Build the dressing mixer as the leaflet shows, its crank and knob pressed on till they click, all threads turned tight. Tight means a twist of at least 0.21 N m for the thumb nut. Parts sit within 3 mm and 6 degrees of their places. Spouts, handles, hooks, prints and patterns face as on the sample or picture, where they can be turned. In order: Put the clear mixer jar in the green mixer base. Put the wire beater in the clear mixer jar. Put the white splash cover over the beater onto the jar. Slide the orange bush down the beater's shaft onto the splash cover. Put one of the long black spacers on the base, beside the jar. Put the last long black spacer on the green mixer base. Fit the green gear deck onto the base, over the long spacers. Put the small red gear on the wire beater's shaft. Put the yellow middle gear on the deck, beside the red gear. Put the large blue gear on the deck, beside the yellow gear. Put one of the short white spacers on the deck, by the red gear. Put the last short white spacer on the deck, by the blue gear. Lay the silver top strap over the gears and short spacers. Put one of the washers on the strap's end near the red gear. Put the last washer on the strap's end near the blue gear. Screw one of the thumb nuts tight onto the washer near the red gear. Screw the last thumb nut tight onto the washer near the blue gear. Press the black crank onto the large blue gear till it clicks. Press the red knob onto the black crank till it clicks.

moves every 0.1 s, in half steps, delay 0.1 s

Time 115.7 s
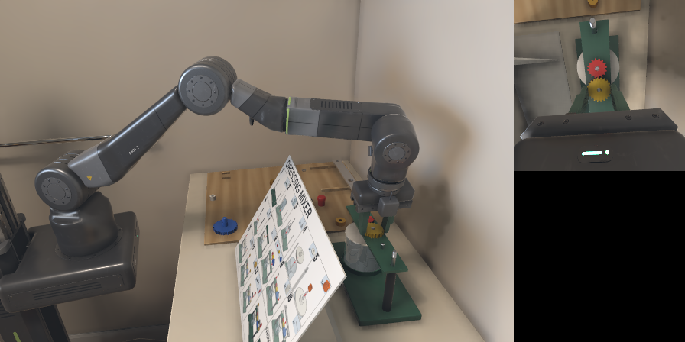C526 R554626421498598521600500509040e470546439

hold
hold
hold
R498496502
R498486502
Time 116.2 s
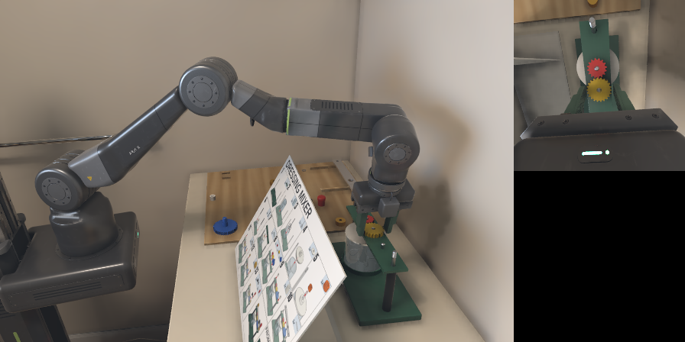C526 R555626421498598521600500509051e470546439

R495474503
R491466515498502500500
R485462530498506500500
R474466556498508500500
R467472575496512499500
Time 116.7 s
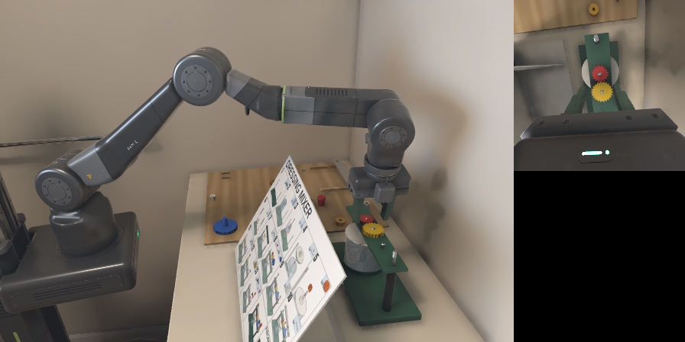C526 R552619425499598520600500506051e468541441

R460476588496514501500
R458478592496516501529
R456478592496516501500
R454478591496516501500
R450482589496516501500
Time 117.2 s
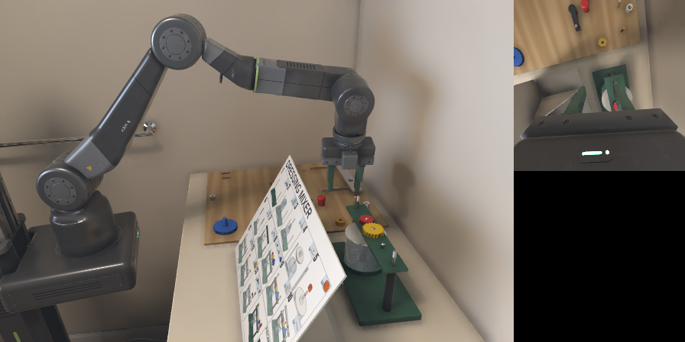C526 R542613450501599516600501492051e456526454

R444488586494518501500
R434496578494518501500
R423506570496520501500
R415518554496520501500
R412526541496520501500
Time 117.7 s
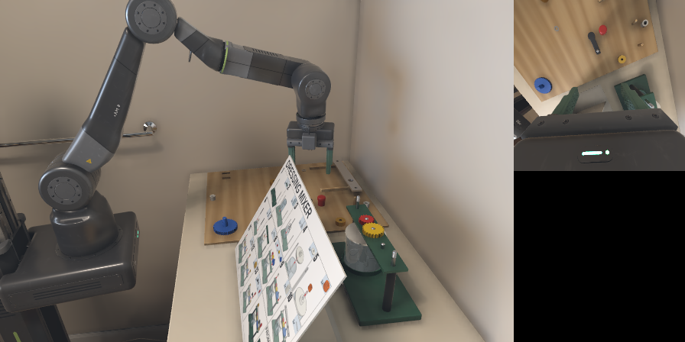C526 R524613471502599510597500474080e441514465

R410534529496520501500
R408542516495518503500
R408548506495516503500
R407550500495516503500
R407550496495516503500
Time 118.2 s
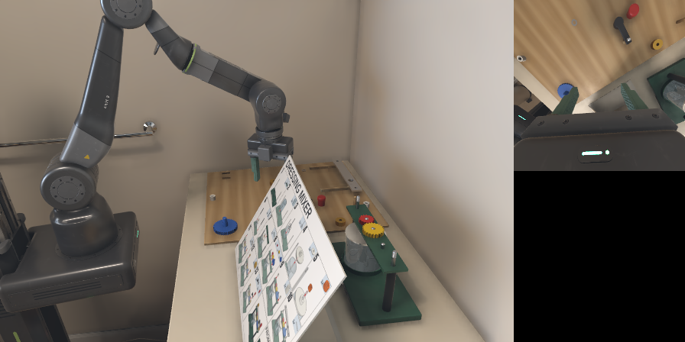C526 R499624477502600505591500458080e428507468

R410550494496516501500
R407550496498516502500
R409548496498516502500
R419546496495514503500
R434542497495512503500
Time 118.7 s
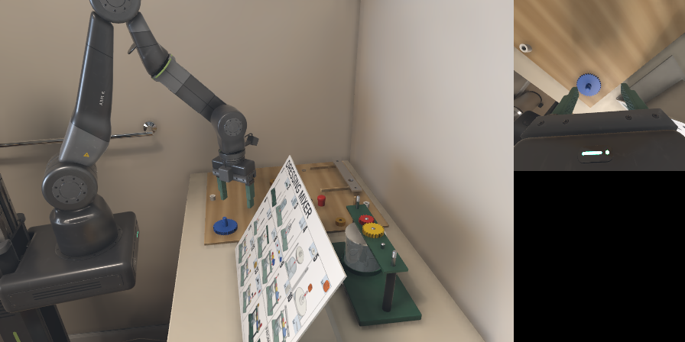C526 R474639476501600501583500444080e421504470

R458532499498508502500
R480524499
R494512499
hold
hold
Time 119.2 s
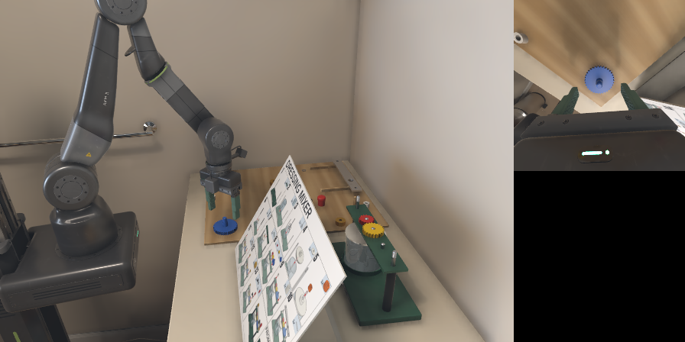C526 R467645476500600500580500440080e423505474

R498500500
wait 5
R501500496
hold
hold
hold
R498506500
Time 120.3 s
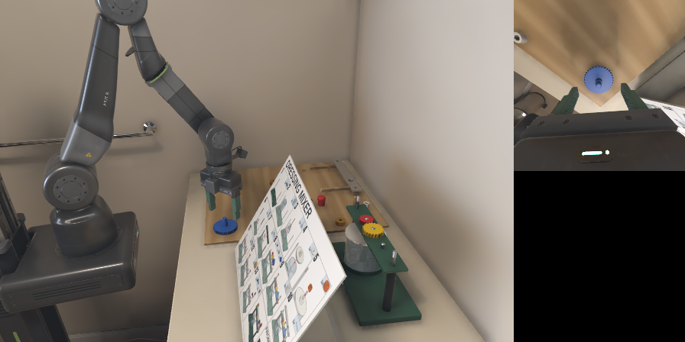C526 R467646475500600500580500440080e423505474

R498514500
R498524500
R498534502
R498538502
R500536500
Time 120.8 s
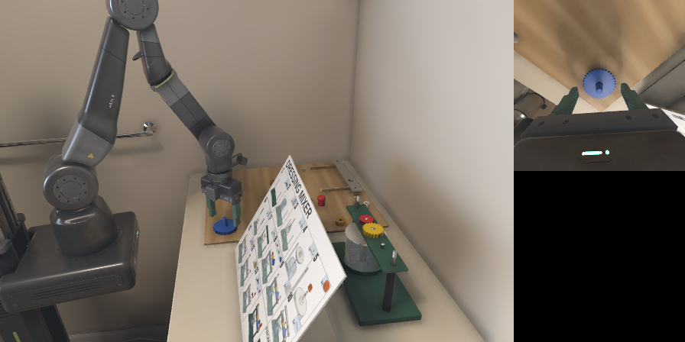C526 R467652476500600500580500440080e428508476

R498528498
R498518498
R498508500
hold
hold
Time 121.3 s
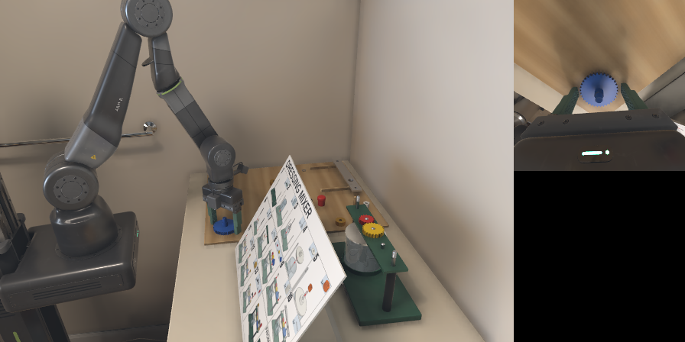C526 R467658476500600500580500440080e434513479

R498498498500500500478
hold
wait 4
R498498500500500500492
R498488500
R500472500
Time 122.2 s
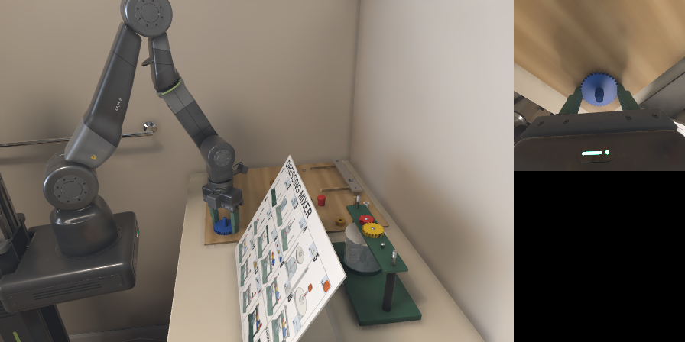C526 R467658475500600500580500440063e433512478

R508450501
R522432504
R546426506
R567428510
R581432512
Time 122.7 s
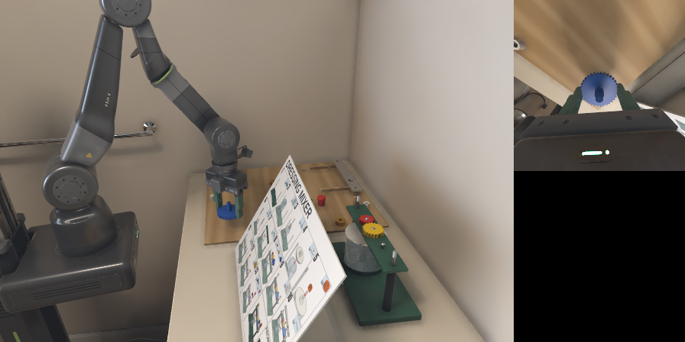C526 R472644476500600500580500440063e424506473

R583436512
R583438510
R584438507500498498500
R584440496
R584442486
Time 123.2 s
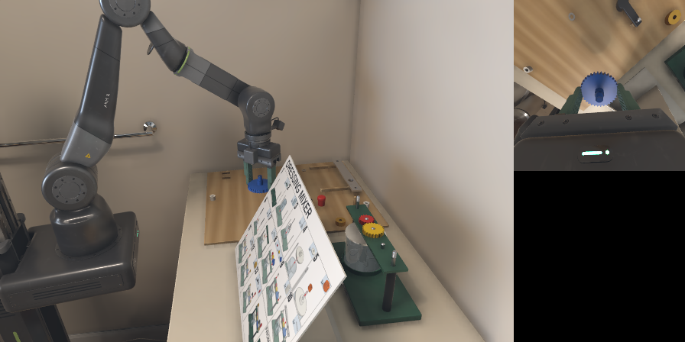C526 R496626479500600500581500441063e426506471

R584448470
R583456456
R577466440
R570474427500498500500
R561482417
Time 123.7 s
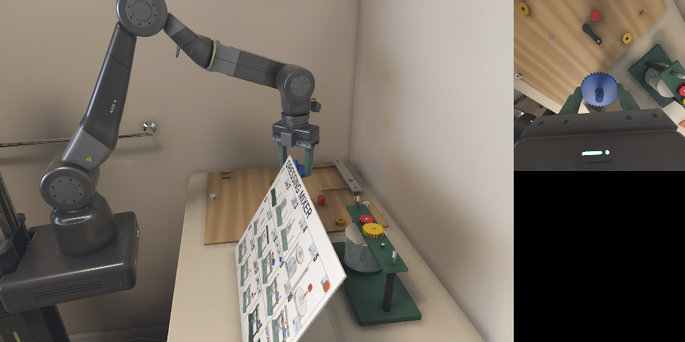C526 R521612468500600500581500441063e439513466

R556490412
R551494407
R549496407
R549498407
R549498407500498498500
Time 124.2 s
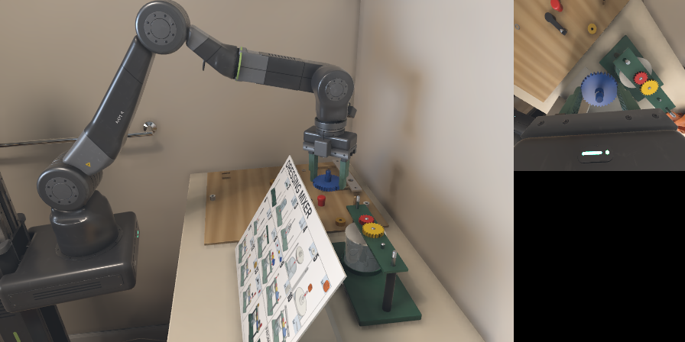C526 R535610445499600500581501442063e449520457

R547496407
R546496409
R546498409
R546500413
R537510429
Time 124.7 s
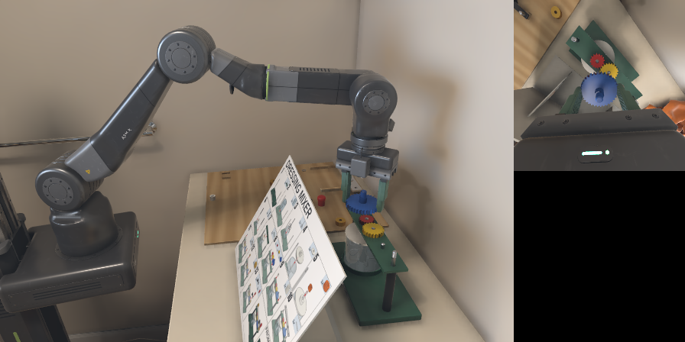C526 R550610417500600501582501443063e464537442

R525520450
R513524474
R503522492
R498512500
hold
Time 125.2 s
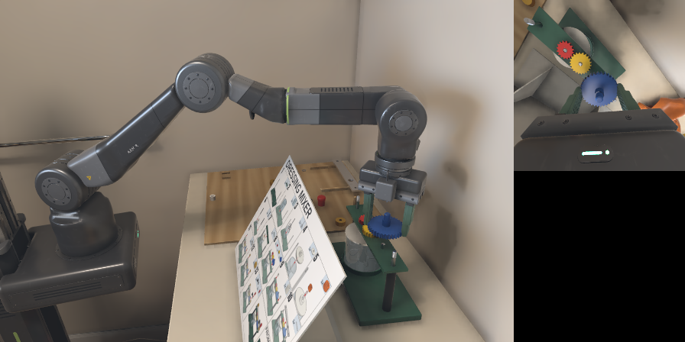C526 R556616407500600500582500443063e469544438

hold
hold
R497498504
hold
hold
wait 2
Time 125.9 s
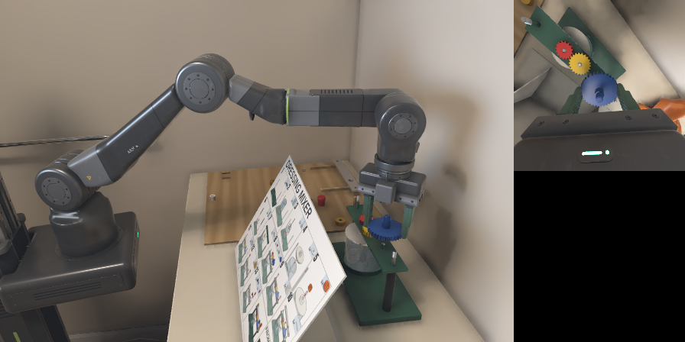C526 R556616407500600500582500443063e469544438

hold
R495496503
hold
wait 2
R498504502498498500500
R496512501
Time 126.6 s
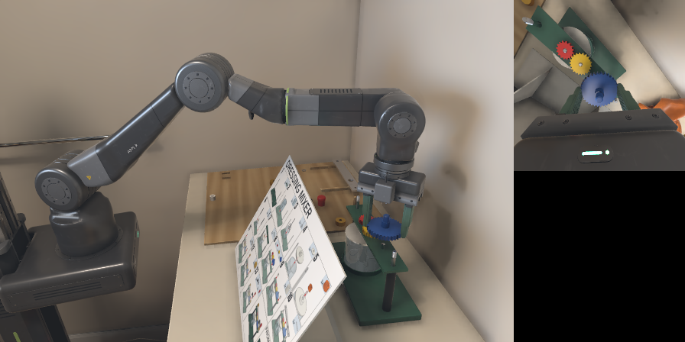C526 R555616407500600500582500443063e469544439

R496520501
R496524501498500502500
R498524502
R498518502
R498512500
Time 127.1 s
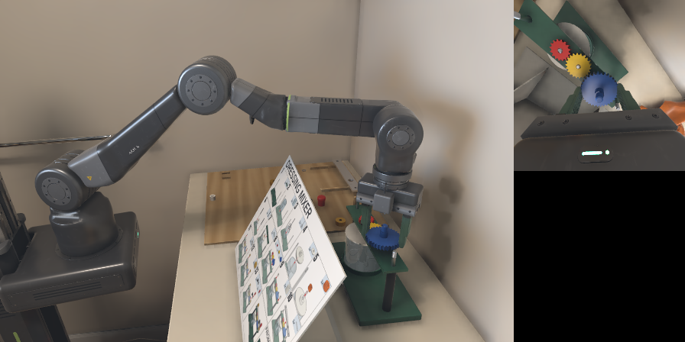C526 R555622407499600499582500443063e470545439

R498510502
R498510502
R498510502
R496510501
R496508501
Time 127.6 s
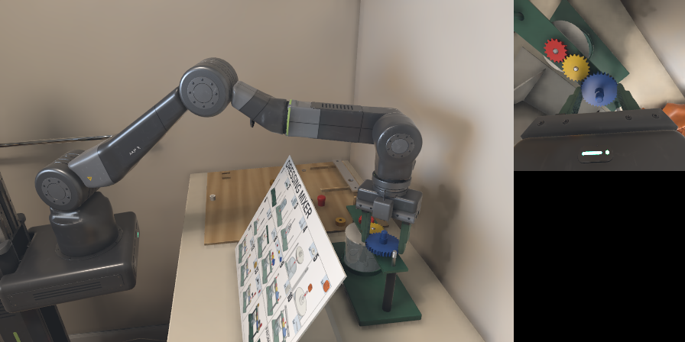C526 R555626407499600499582500443063e470546439

R498502502
hold
hold
R498500502500500500512
hold
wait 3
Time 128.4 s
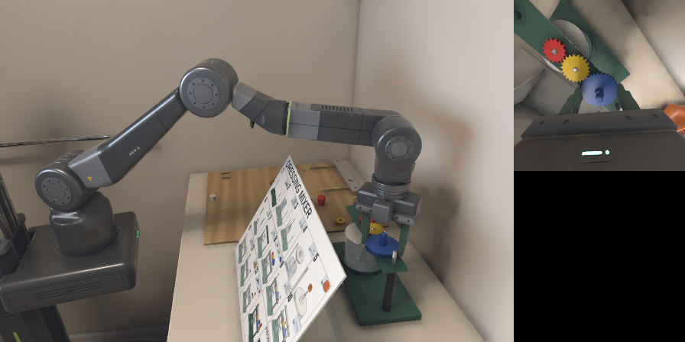C526 R555627407499600499582500443074e471547438

hold
R498490502
R498480502
R496460501
R496440501
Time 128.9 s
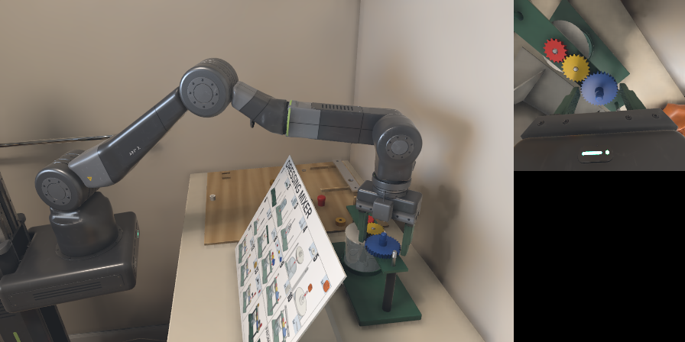C526 R555625407499600499582500443075e470546439

R492436513
R486446534
R476458559500504500500
R468460580500506500500
R462462589500506500500
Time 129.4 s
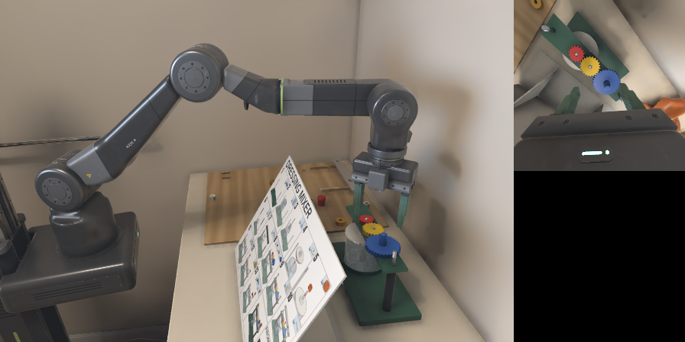C526 R552610416499600499581500442075e463535445

R460464592500506500500
R457468594500506500500
R453472595502506500500
R447480592502506500460
R442488589500506500460
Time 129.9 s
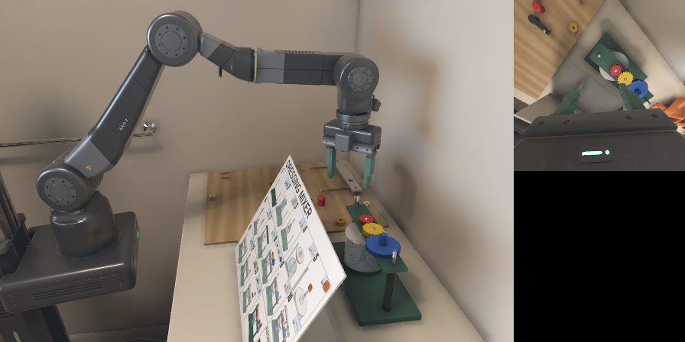C526 R540602442500600499578500437075e450520457

R434500586500506500460
R429510581502506500500
R426520572502506500467
R423530568500506500500
R422534564500506500500
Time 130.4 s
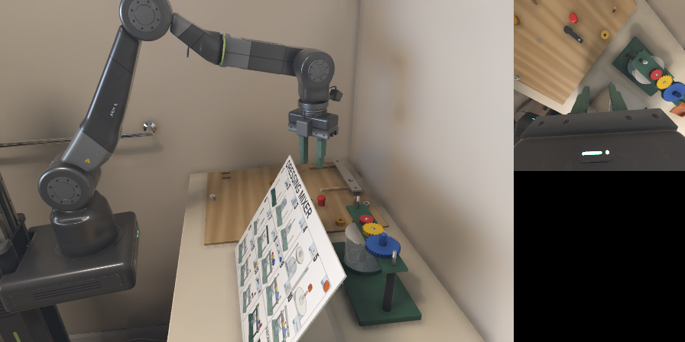C526 R524604462500600499574500433035e437512464

R420536561502504500500
R421538559502504500500
R421538559500506500500
R421538559500506500500
R421538559502506500500
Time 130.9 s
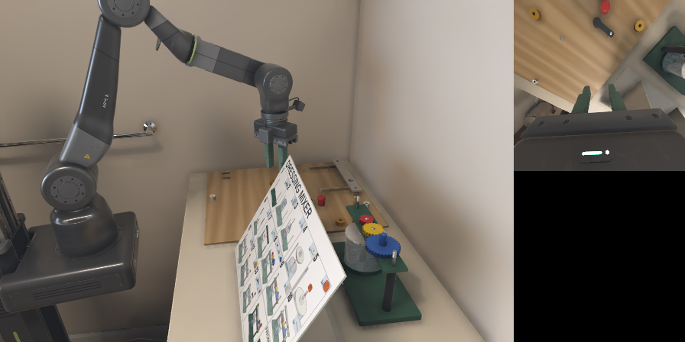C526 R502615479500600499571499429033e425506470

R421540559
R421540559500504500500
R421538559500506500500
R421538559502506500500
R421538559502506500500
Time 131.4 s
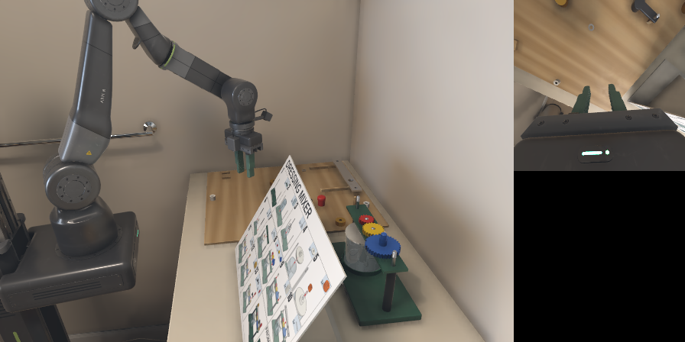C526 R479627498500600499567499425033e415503478

R421538559500506502500
R423542558500504502500
R425546556502504500500
R437554546502504500500
R456564531502504500500
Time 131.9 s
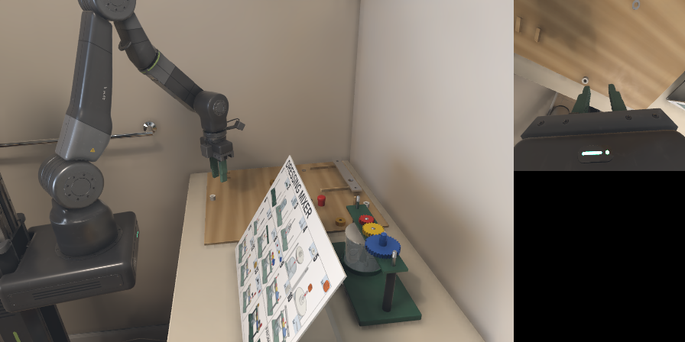C526 R460638513500600499563499423033e411504487

R477560516
R491542507
R496522499
R498508498
hold
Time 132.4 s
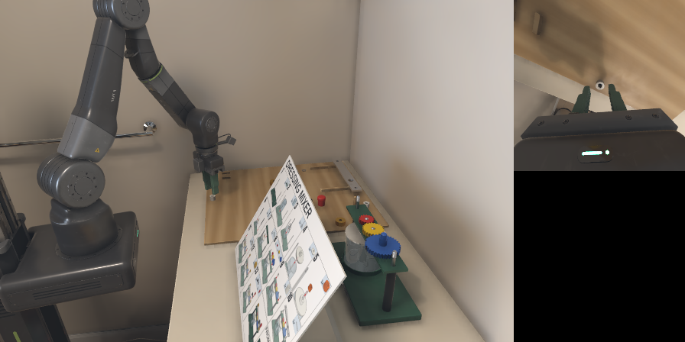C526 R453651518500600500562500421033e415510497

hold
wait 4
R501500496
R501500494
hold
hold
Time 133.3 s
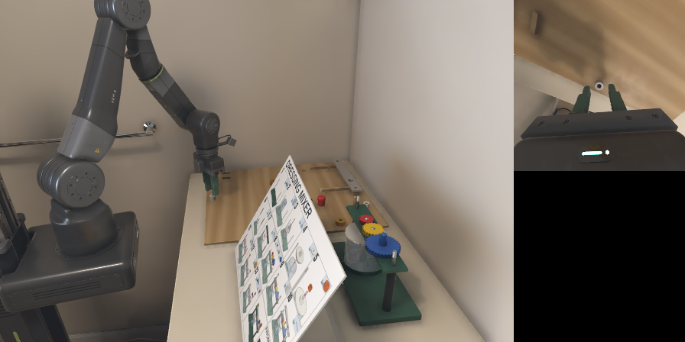C526 R454651517500600500562500421033e416510497

hold
R498504500
R498512500
R498520500
R498526498
R500522498
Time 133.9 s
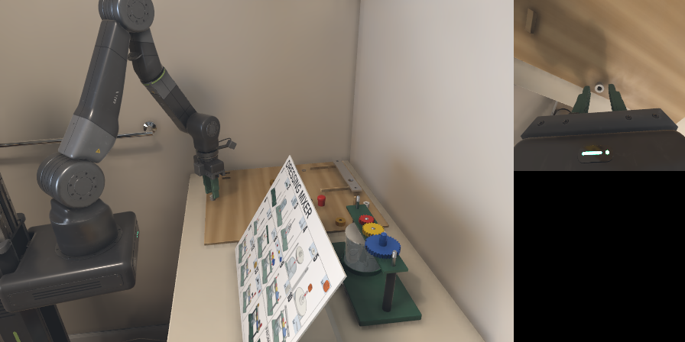C526 R453656517500600500562500421033e418513500

R500514498
hold
R498500498
R498500498500500500480
hold
hold
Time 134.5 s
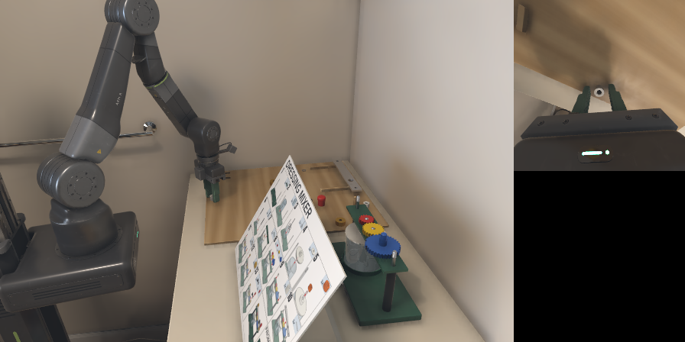C526 R453658517500600500562500421033e419514502

hold
hold
hold
R498496500500500500495
R498486500
R500472498
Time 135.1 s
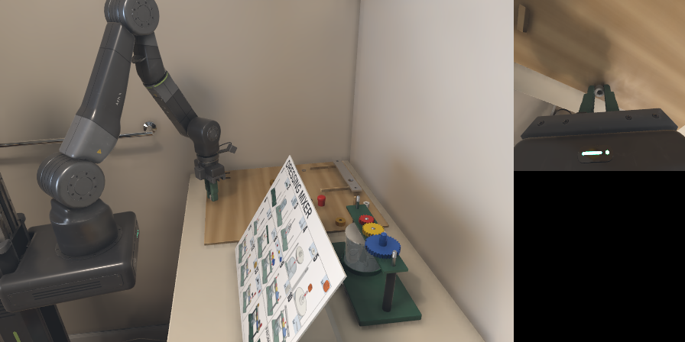C526 R453657517500600500562500421017e419514501

R505448493
R515428486
R533424471
R554430459
R570442447
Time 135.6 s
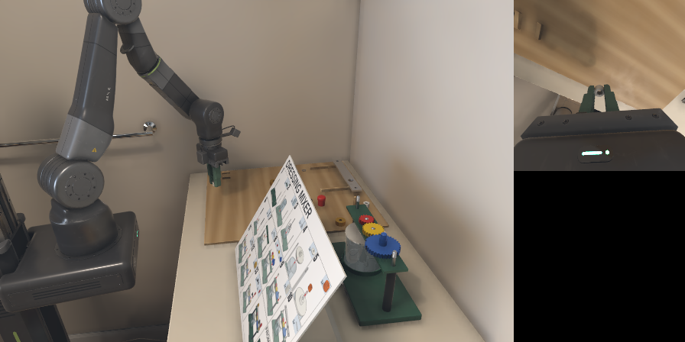C526 R459641513500600500562500421017e413506490

R579452443
R581458441
R579460441
R579460441
R579460441
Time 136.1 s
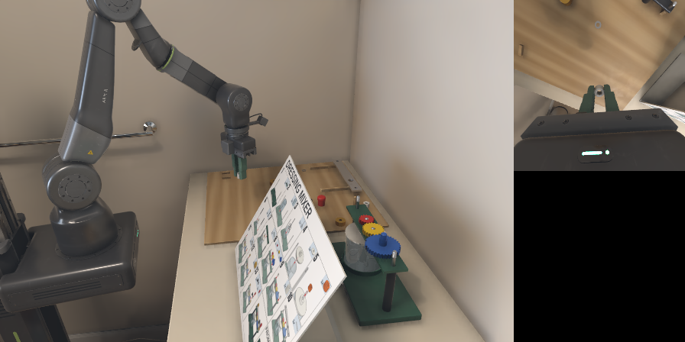C526 R481628497499600500562501421017e417504479

R579460441
R579458441
R579458441
R579460443
R579462443
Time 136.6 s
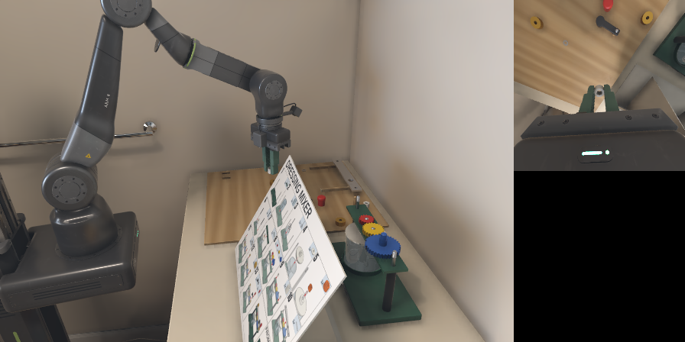C526 R503617481499600500562501421017e426506472

R579464441
R582468439
R582474439
R584484437
R584490437
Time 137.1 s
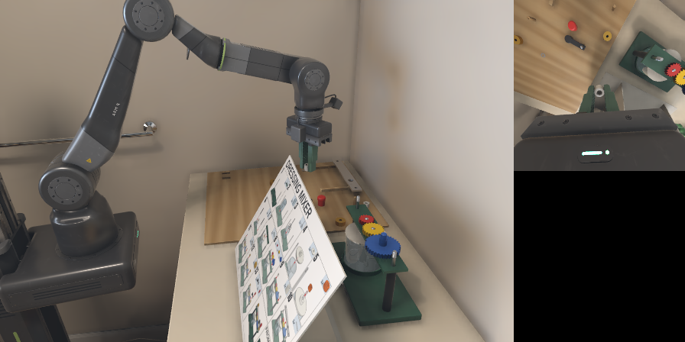C526 R527609465499600500562500421017e439513466

R584496437
R582500439
R572504448
R556504459
R533510475
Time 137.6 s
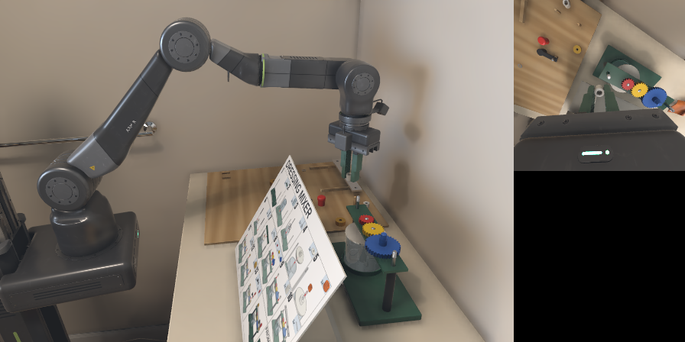C526 R549609449499600500562501421017e458528459

R514514490
R503510496
hold
hold
hold
R498498502
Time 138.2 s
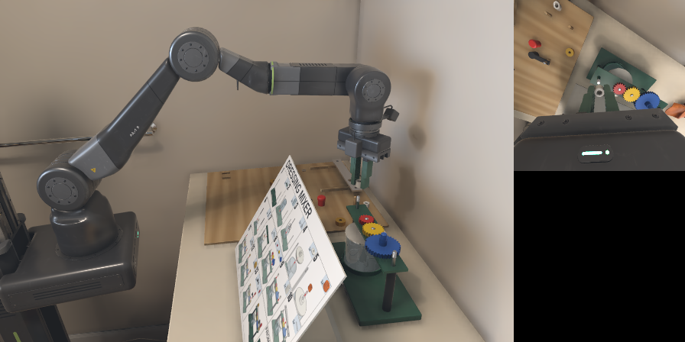C526 R552611446500600500562500421017e462533458

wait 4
R495498503
hold
hold
hold
R498506500
R498516500
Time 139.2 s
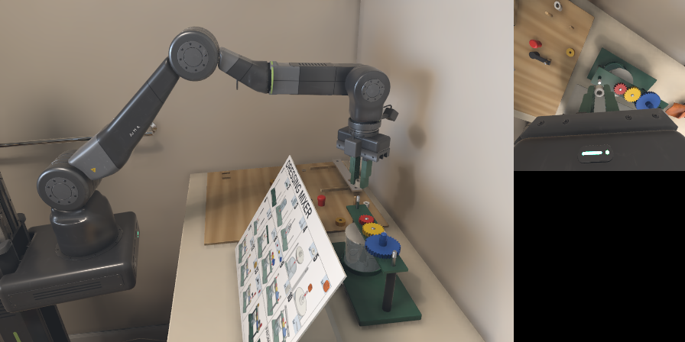C526 R552612446500600500562500421017e462533458

R498524500
R496528499
R496524499
R498516502
R498516502
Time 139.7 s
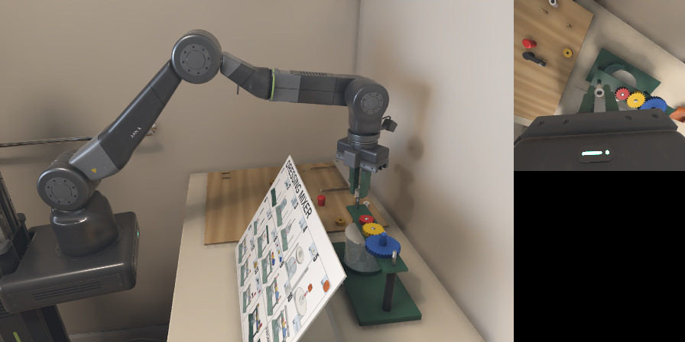C526 R552618446500600500562500421017e463534458

R498522502
R498528500
R498530500
R498524500
R498514502
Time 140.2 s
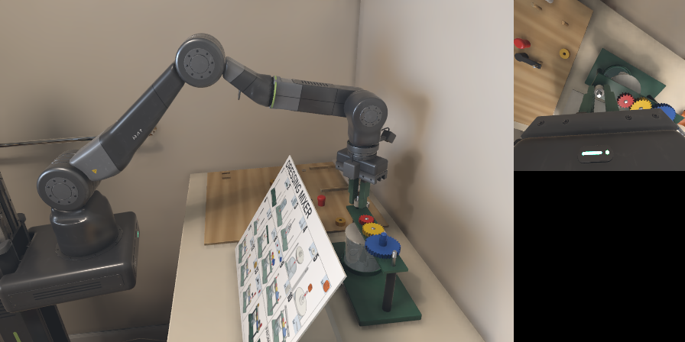C526 R552625446500600500562500421017e465536458

hold
hold
R498498500
hold
R498498500500500500511
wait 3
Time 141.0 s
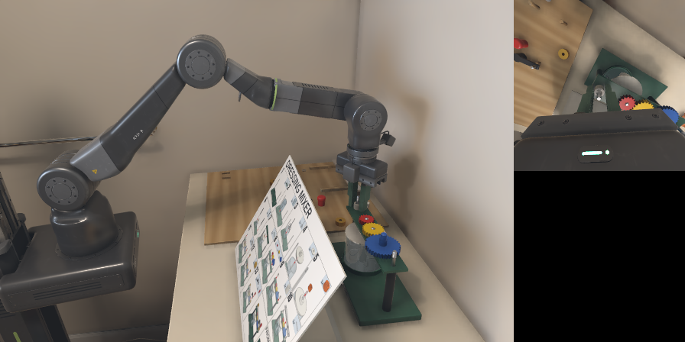C526 R552627446500600500562500421028e465537458

hold
R498488502
R498474502
R496456501
R497448504
R504460515500500498500
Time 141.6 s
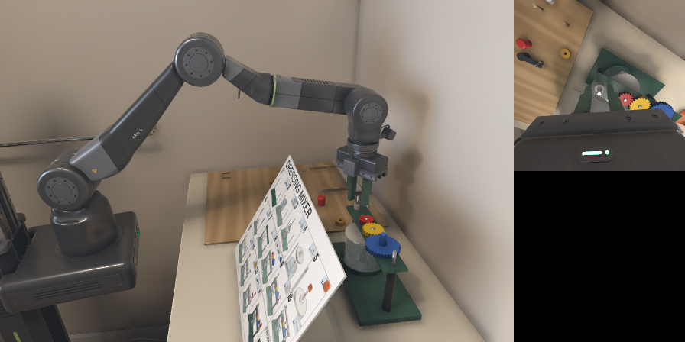C526 R552621446500600500562500421028e464535458

R511482530
R519504552
R526520570502500498505
R532530583503500496500
R534532587503500496500
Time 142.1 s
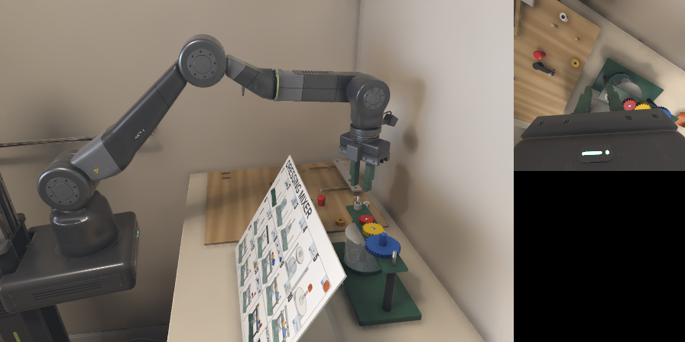C526 R556619457501600501562500421028e466538463

R535534589503500496500
R535534589503500496500
R533536589503500496500
R532542585503500496500
R530556574503500496500
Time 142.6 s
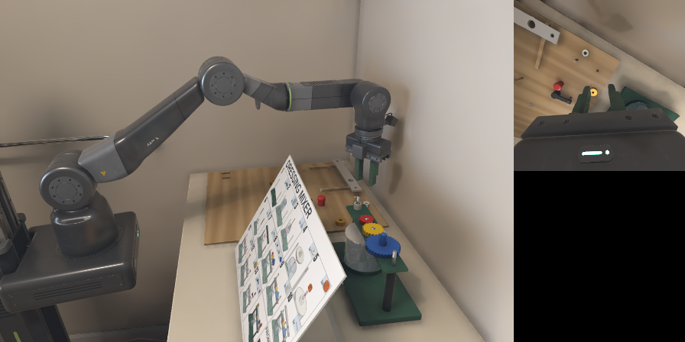C526 R567628482503600503562500421033e473553475

R524570559
R515574539
R506570521
R501550508
R498530502
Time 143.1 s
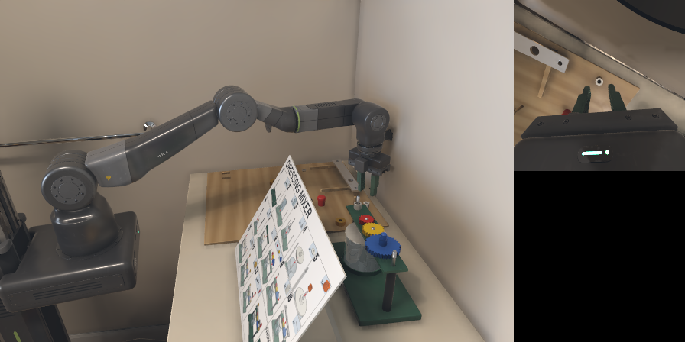C526 R573647496505600504562500421033e479572483

R498512500500500498500
hold
hold
hold
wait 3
R498496498
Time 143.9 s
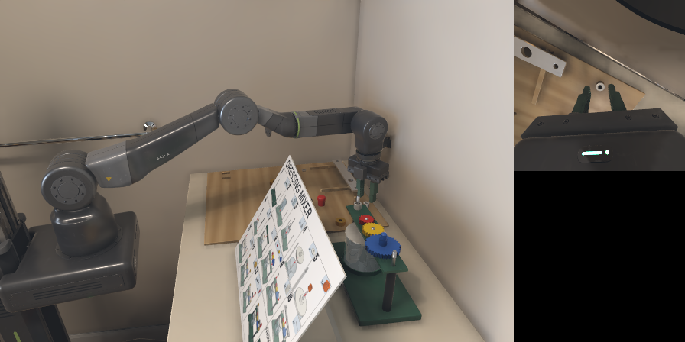C526 R573651496505600504562500421033e479574484

hold
R496498497
hold
hold
R498504498
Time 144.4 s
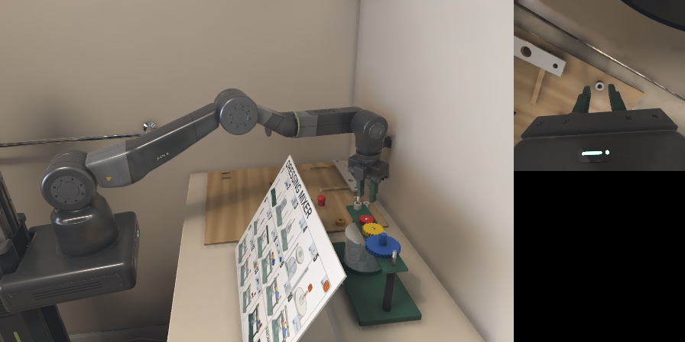C526 R573651496505600504562500421033e479574484

R498510498
R498520498
R498526500
R498522500
R498512500
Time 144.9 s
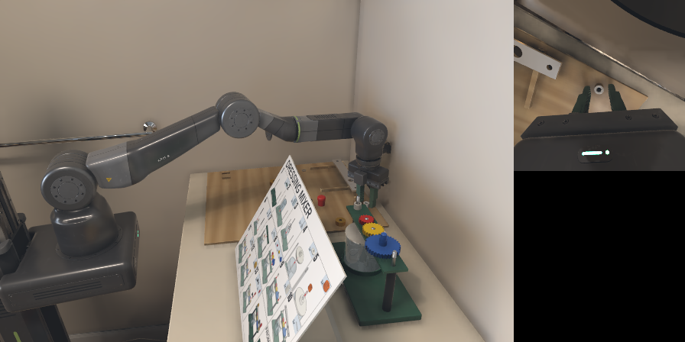C526 R573657496505600504562500421033e480577484

R498504500
hold
hold
R496498499500500500480
hold
hold
